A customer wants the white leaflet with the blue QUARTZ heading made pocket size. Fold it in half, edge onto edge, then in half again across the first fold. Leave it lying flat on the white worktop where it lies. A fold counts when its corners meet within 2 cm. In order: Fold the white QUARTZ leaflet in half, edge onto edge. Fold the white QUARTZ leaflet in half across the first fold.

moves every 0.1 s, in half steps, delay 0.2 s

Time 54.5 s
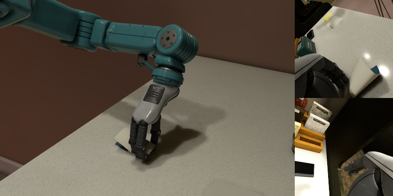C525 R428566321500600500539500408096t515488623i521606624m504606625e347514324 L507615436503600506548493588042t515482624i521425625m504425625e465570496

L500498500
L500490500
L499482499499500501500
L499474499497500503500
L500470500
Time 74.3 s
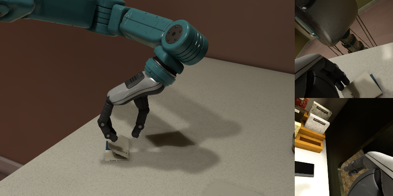C525 R428566321500600500539500408096t515488623i521606624m504606625e347513324 L494606434496600499597504523031t515476624i521430625m504430625e479559491

L496502501500500497500t501498500
L494504503501500496500t501494500i500503500m500502500
L492508503501500496500t500496500i500504500m500504500
L493510502501500496500t500497500i500502500m500501500
L496514501501500496500i500501500m500501500
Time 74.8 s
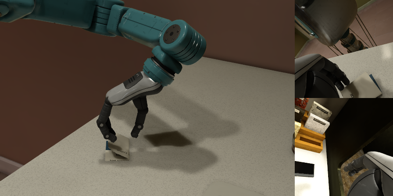C525 R428566321500600500539500408096t515488623i521606624m504606625e347513324 L494606434497600500597503523029t515475624i521431625m504430625e478559492

L499516501t500501500i500499500
L497520500
L496524499
L496524499t500501500
L496522499e500500500
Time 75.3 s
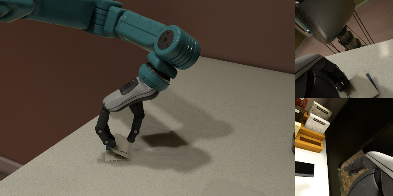C525 R428566321500600500539500408096t515488623i521606624m504606625e347513324 L493610435500600501597500523025t515472624i521433625m504432625e477560492

L497518500e503494500
L500512500e500500500
L500506500e500500500
hold
hold
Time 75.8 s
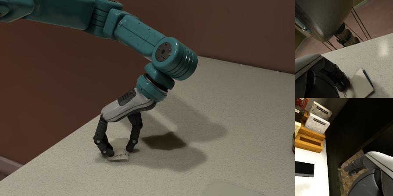C525 R428566321500600500539500408096t515488623i521606624m504606625e347513324 L492615434500600501597500523026t515473624i521433625m504433625e477560492

L500504500501500496500
L500504500501500493500t500498500i500501500m500502500
Lm500500501
L504504501t501493499i500503500m500501500
L507504501t501489497i500506499m500503499
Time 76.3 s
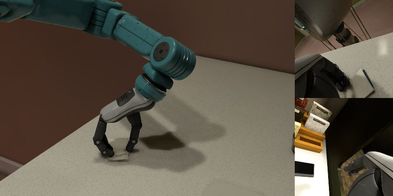C525 R428566321500600500539500408096t515488623i521606624m504606625e347513324 L492615434502600501597498523025t515473624i521433625m504433625e476560493

L509504503500498503500
L509504503499500507500
L509502503497500511500i499505499m500502500
L507500501497500514500
L506498500496500516500t500497500
